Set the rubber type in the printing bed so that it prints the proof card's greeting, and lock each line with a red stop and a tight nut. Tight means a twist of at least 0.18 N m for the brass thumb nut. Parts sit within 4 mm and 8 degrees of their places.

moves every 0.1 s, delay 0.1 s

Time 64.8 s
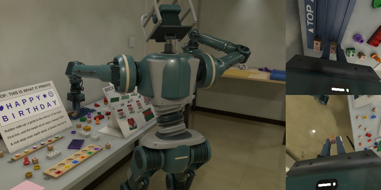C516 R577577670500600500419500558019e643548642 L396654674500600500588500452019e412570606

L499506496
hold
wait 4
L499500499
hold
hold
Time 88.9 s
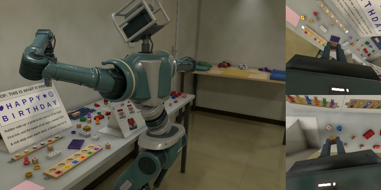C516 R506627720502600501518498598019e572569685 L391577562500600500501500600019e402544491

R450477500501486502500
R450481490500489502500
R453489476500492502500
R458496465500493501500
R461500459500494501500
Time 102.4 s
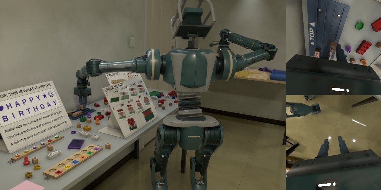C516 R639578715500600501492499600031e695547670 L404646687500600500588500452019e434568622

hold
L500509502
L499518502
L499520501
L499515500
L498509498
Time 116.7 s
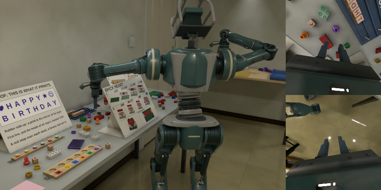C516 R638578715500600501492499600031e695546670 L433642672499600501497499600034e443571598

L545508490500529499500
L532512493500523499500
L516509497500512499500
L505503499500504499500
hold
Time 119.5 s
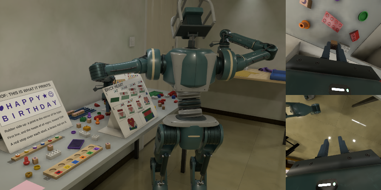C516 R638578715500600501492499600031e695546670 L442643672500600500503500600019e443570597

L452495525500459501500
L450499526500460501500
L449500526500460501500
L449500525500460501500
L452501524500461501500e489496535
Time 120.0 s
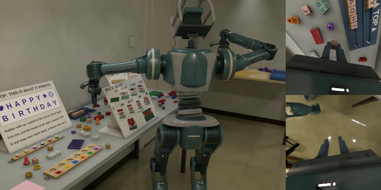C516 R638578715500600501492499600031e695546670 L418642685501600500439501579019e436569614

L460507520500465501500e491496534
L471511515500472501500e495497527
L484509507500484501500e497497515
hold
L500501499500499501500
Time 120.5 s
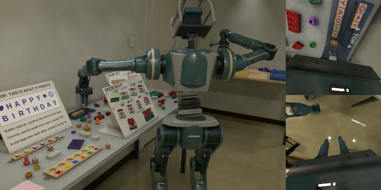C516 R638578715500600501492499600031e695546670 L405646692500600500412500548019e433568626

hold
L500500500
L500502500
L500510498500501500500
L500518497
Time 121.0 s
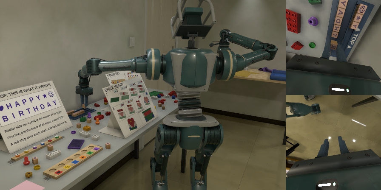C516 R639578715500600501492499600031e695546670 L405647692500600500412500548019e433568626

L499519497
L499516498
L499510498
L498505498
L499502497
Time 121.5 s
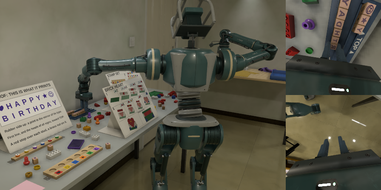C516 R639578715500600501492499600031e695546670 L405654691500600500412500548019e433567629

hold
hold
hold
L500500499500500500512
hold
L500500501
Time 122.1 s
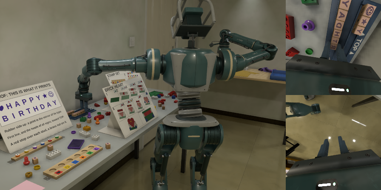C516 R638578715500600501492499600031e695546670 L405655690500600500412500548031e433567628

hold
hold
hold
L500485500500501500500
L503471500499505500503
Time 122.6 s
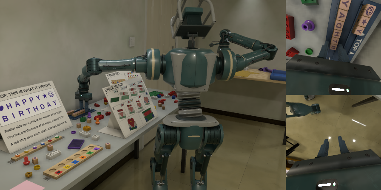C516 R638578715500600501492499600031e695546670 L405652691500600500413500549031e433568627

L512469500499518500500
L522475500498531501500
L533479497498538501500
L540480494498539501500
L544480493499539501500
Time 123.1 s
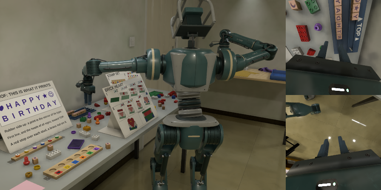C516 R638578715500600501492499600031e695546670 L418638689497600498451500587034e435568617

L545481493499539500500
L547481494499539500500e506504483
L549480496500537500500
L551481501500531499500
L553484507499525499500
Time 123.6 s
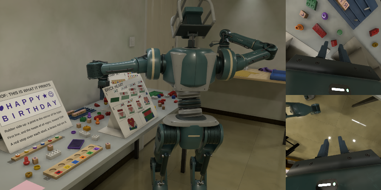C516 R639578715500600501492499600031e695546670 L444628685494600501517500598034e437569610

L551487518500519498500
L548492528500515497500
L545498536499515497500
L542502539499516497500
L541505540499518498500
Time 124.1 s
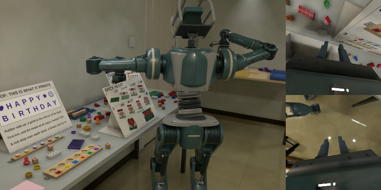C516 R638578715500600501492499600031e695546670 L470624699498600501549500587034e433564634

L541506540499519498500
L542507539499520498500
L543508535500521499500e515493559
L547512526500525499500
L550515517500528500500
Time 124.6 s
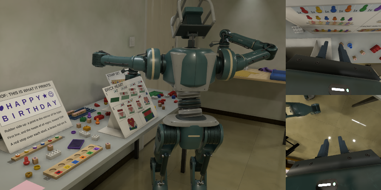C516 R639578715500600501492499600031e695547670 L494629717500600499579501561034e440561667

L553517511501530500500
L553518510501530500500
L553518509500530499500
L553518509500529499500e536507542
L553518509501528500500e540506539
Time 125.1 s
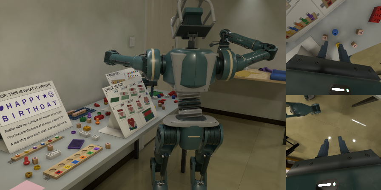C516 R638578715500600501492499600031e695547670 L524639722500600499600501509034e457564692

L551518509501525500500
L541516506500517499500
L529512504500508499500
L515506502
hold
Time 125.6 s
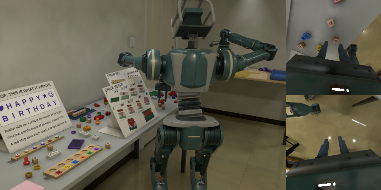C516 R639578715500600501492499600031e695547670 L543646724499600500598500482034e474569704

hold
hold
hold
hold
L499500501
hold
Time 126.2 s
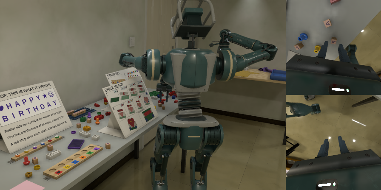C516 R638578715500600501492499600031e695547670 L543646724500600500599500483034e474569704

L499500500
hold
hold
L502514500
L503526500
L502527499
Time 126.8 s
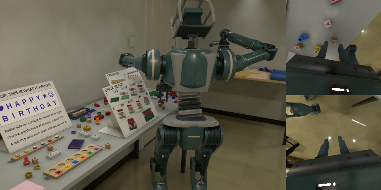C516 R639578715500600501492499600031e695547670 L543650724500600500599500483034e475572704

L500520500
L500511500
hold
hold
L500500499500500500476
